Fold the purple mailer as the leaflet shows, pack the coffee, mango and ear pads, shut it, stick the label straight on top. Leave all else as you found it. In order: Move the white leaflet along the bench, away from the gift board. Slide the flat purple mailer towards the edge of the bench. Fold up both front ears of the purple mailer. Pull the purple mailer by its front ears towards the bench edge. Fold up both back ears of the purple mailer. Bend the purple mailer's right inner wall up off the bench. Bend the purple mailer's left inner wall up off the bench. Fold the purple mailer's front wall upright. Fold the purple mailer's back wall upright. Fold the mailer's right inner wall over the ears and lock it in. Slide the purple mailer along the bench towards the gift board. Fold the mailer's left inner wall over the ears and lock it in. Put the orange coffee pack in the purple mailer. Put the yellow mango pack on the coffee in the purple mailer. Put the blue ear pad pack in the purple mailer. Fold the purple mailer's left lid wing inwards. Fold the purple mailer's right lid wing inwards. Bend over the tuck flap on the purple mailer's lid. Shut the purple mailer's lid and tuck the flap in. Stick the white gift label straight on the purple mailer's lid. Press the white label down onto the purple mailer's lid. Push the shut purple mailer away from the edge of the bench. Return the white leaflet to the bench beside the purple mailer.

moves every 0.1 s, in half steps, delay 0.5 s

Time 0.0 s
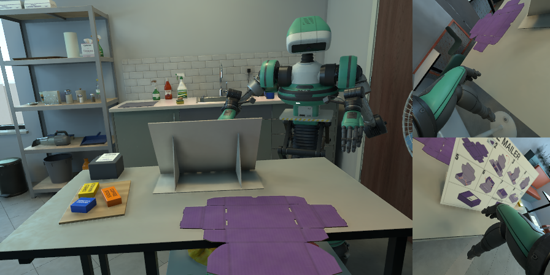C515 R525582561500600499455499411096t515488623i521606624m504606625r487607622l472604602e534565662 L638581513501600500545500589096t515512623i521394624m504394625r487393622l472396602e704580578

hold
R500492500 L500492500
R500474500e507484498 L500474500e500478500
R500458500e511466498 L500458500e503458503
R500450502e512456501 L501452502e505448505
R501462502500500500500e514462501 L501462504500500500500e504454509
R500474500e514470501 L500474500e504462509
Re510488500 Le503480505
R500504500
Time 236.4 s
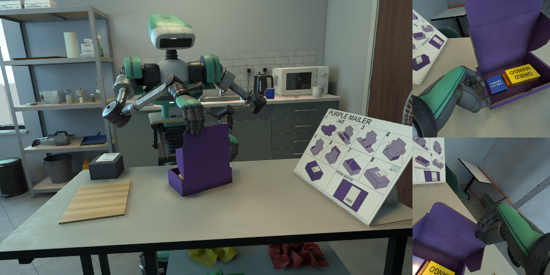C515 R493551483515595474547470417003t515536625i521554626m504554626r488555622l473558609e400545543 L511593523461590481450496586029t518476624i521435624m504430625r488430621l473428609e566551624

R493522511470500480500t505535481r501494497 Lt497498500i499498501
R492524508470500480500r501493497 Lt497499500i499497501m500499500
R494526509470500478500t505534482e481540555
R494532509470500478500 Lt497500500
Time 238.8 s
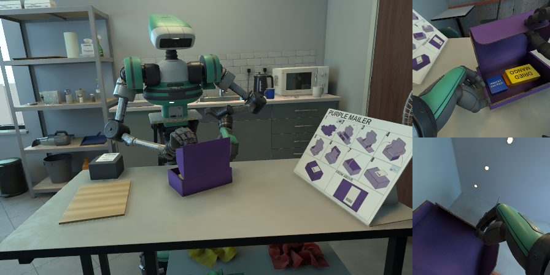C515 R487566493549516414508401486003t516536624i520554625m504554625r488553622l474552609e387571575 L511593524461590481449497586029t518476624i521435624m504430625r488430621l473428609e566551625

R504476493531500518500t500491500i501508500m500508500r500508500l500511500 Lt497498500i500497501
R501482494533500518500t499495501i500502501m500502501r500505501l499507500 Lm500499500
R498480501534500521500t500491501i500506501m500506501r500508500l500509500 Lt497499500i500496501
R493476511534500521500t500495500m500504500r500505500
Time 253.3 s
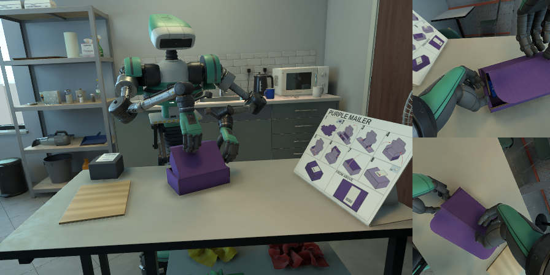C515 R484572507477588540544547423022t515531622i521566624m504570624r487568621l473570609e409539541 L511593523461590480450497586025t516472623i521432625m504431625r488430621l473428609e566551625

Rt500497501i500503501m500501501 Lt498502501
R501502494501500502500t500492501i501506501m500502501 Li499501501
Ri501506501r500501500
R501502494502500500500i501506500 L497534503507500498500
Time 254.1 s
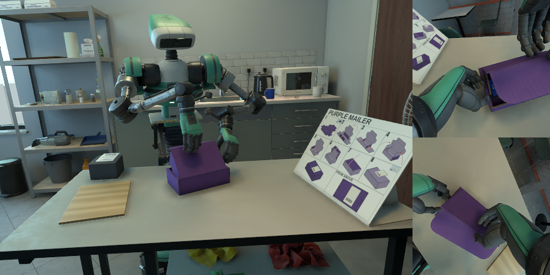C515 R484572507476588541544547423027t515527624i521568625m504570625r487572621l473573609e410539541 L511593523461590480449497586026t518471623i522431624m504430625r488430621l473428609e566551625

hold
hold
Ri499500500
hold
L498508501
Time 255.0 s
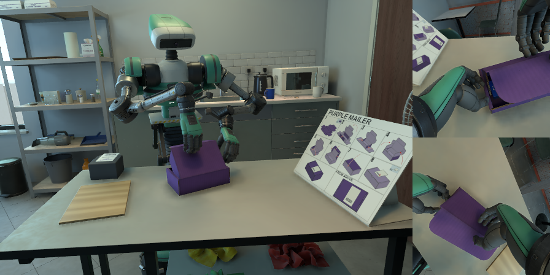C515 R484572506476588541544547424035t515522624i521572625m504572625r487572621l473573609e410539541 L512593522461590480449497586029t516474624i521431625m504430625r488430621l473428609e566551625

R501504494e496486493
R501502494502500500500e496488493 Lt498501501i499502500
L494536507t499499500i499503500m500501500
Lt499497500
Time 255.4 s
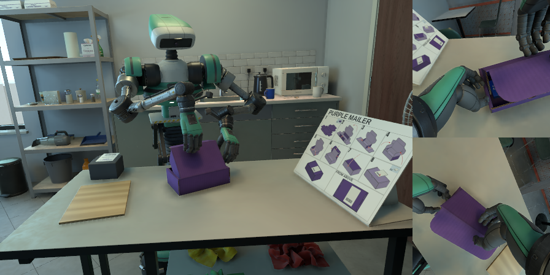C515 R484572507476588541544547424035t515522624i521573626m504572625r487572621l473573609e410539541 L512593523461590480449498586028t517473624i522430625m504430625r488430621l473428609e565552625

R499502496i501499500 Lt498498500
Lt498499500
hold
Lt498500500i499503500
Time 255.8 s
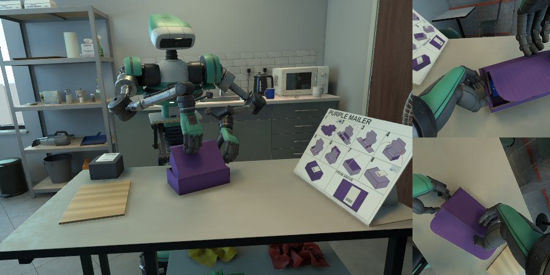C515 R484572507476588542544548424034t515522624i521571626m504571625r487572621l473573609e409537539 L512593523461590480449497586028t517473623i522429625m504430625r488430621l473428609e565552625

R500504498498500500500 Li499502500
R495504503489502495500 Lt498501501
R487504509478504489500 Lt498500501
R485504513471504485500 Lt498498500i499503500
R485506513471504485500i499498499
R487506511471504485500 Lt498499500
R489506510471504485500
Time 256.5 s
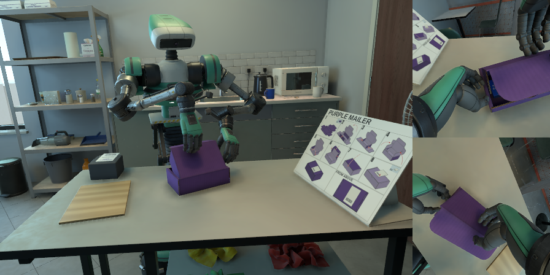C515 R484572507476588541544547424034t515522624i521571626m504571625r487572621l473573609e409537539 L512593523461590480449497586028t517473623i522429625m504431625r488430621l473428609e565552625

R492508506471502485500
R495510503471500485500i500501500
R495510503471500485500
R498510501471500485500i500501501
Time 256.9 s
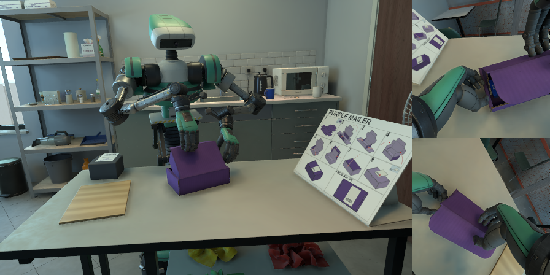C515 R482572509487596523545526415035t515522624i521571625m504572625r487572621l473573609e397542542 L512593523461590480449497586027t517472623i522429625m504431625r488430621l473428609e566552625

R498514500469500484500t499500501
R498518500469500484500
R499518498471500485500e467512525
R499520496473500485500t499502500
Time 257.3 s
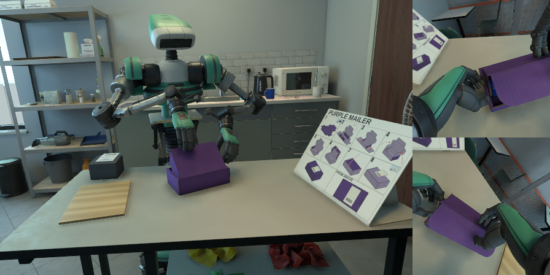C515 R480573510499600500545501411034t516522624i521570625m504571625r487572621l473573609e387546546 L512593523461590480449497586027t517472623i522429625m504431625r488430621l473428609e565552625

R502524490476500488500t500502500
R503530486483500492500
R503532486489500495500t500503499
R501532488
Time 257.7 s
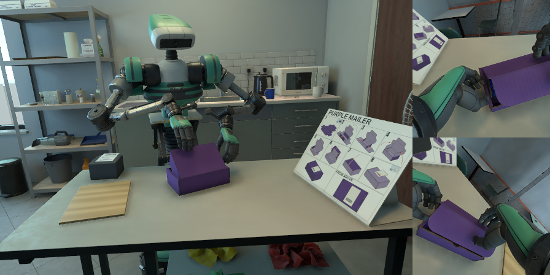C515 R480575511511597478544475414035t515521625i521571626m504571625r487572621l473573609e379550551 L512593523461590480449497586027t517472623i522429625m504431625r488430621l473428609e565552625

R500524490496500499500t501504499
hold
Rt501505500
hold
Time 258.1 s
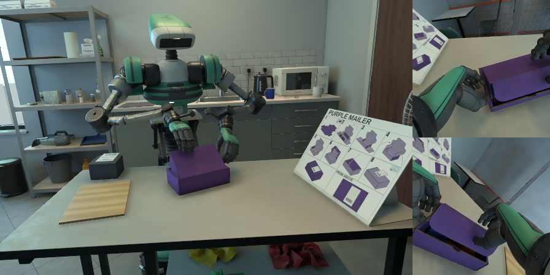C515 R481578511520590462541457420036t514520625i521571626m504571625r487572621l473573609e375553556 L512593523461590480449497586027t517472623i522428625m504431625r488430621l473428609e565552625

Rt501505500
Rt502506500
hold
R500512492503502503500
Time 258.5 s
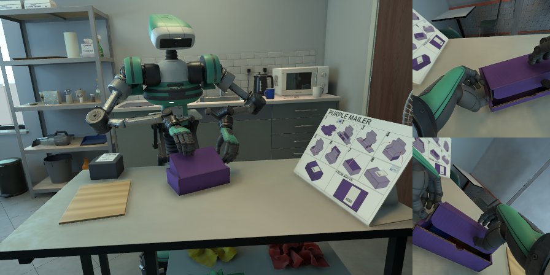C515 R481581511522589459541454421036t514520624i521571626m504571625r487572621l473573609e374554558 L512593523461590480449497586027t517472623i522428625m504431625r488430621l473428609e565552625

R499518496505502503500t502505499
R499522496505500503500
R499522496
R499520496
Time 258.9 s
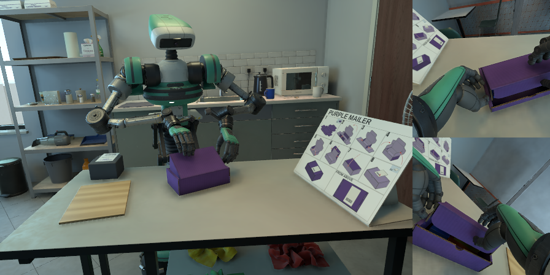C515 R481581511522589459541454421035t514521625i521571626m504571625r487572621l473573609e374554558 L512593523461590480449497586027t517472623i522428625m504431625r488430621l473428609e565552625

R499518496504502501500
R499516494511502505500 Lt498501501i499503501m500499500r500499500l500499500
R499516494517500508500t501502499i501503499m500502500r500503500l500503500 L495534503t498505501i499500501m500497500r500497500l500497500
R499516498522500511500t501501499m500502500e510490482 L493524502508498500500t498509501i499497500m500494500r500495500l500495500
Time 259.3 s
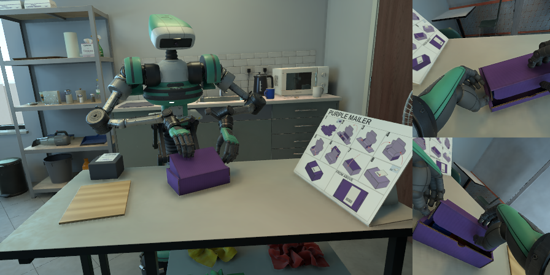C515 R480584512520590461541457420032t515524624i521571626m504571625r487572621l473573609e374555558 L512593523461590480449497586027t517472623i522428625m504431625r488430621l473428609e565552625

R495516503525500514500i500504500m500503501l500503500e513488480 L491510502i499498500m500497500r500498500l500498500
R494518509527500515500t499494501i500505501m500506501r500505500l500505500e514490485 L494488509506498499500t497513501i498494501m500496500r500496500l500497500
R491516510528502513500i500503501r500503500l500503500 L502466519t498512501m500498500r500498500
R494514509524502512500t499493501i500503500m500505500r500504500l500504500 L519454531i499495500m500497500r500497500l500497500
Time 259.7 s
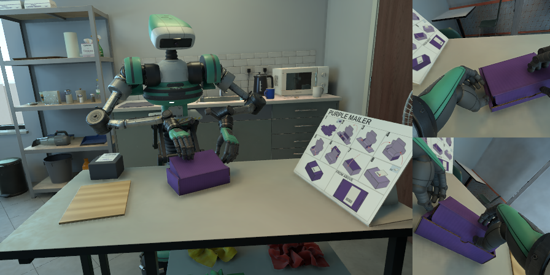C515 R480586513519592464542460418036t515521624i521572626m504572625r487572621l473573609e374555559 L512593523461590480449497586027t517472623i522429625m504431625r488429621l473427609e565552625

R497512505520500511500m500503500 L537456542t500501500i500499500
R499512504515500508500 L551464545
R500512500509500504500m500499500 L552472541t500498500
Rm500498500 L533484524
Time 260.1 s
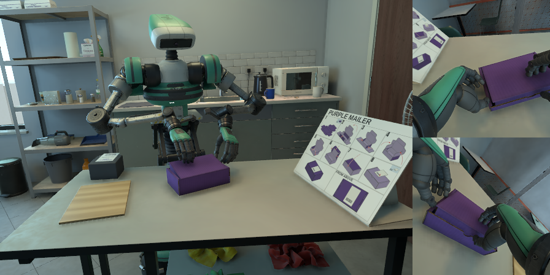C515 R479589515510598480545478413040t516521624i521576626m504577625r487576621l473578609e376553555 L511593524462590482448495585039t515480624i521426625m504426625r488425621l473423609e565552625

R500504500m500497500 L510494509
Rm500497500
Rm500496500
Rm500496500
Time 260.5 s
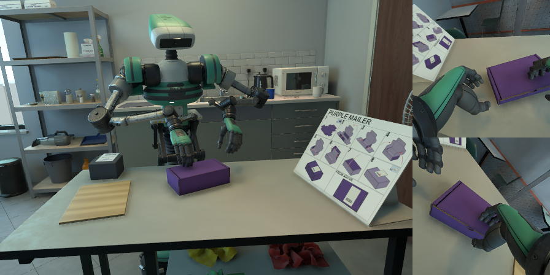C515 R477592517503600495545494411052t515515625i521580626m504583626r487580621l473582609e379552553 L518584532462591482448495585047t515485624i521422626m504423625r488423621l473421609e572542632

Rm500496500
R500500500
R500480500
R500454500
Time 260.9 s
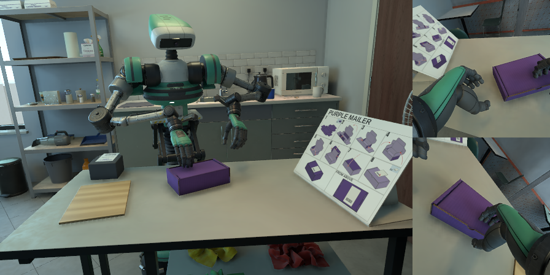C515 R477592516502600496545496411051t515515625i521579625m504582625r487580621l473582609e380552553 L522581535462591482448495585046t515483624i521422626m504423625r488422621l473421609e575537637

R500440500m500501500
R500444500
R502464500
hold
